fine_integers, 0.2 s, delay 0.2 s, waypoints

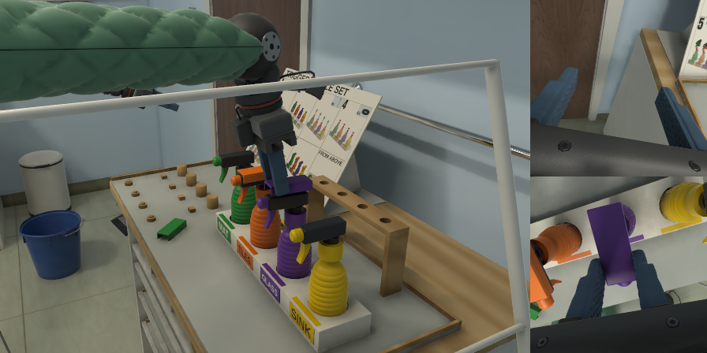R 850 -299 212, 20 5 -98, 25 -97 0, 28. L 647 503 148, 91 10 -40, 12 -99 1, 78. Base. Camera 751 -969 498, 11 92 -38, 99 -12 0
85030,-29948,21192,-30762,-3928,-3167,2828,64658,50309,14830,-25798,-1548,-16812,7825,0,0,0

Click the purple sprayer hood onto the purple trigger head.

85020,-29960,20823,-30752,-3956,-3175,0,64671,50307,14825,-25793,-1543,-16815,7825,-5,-7,-7
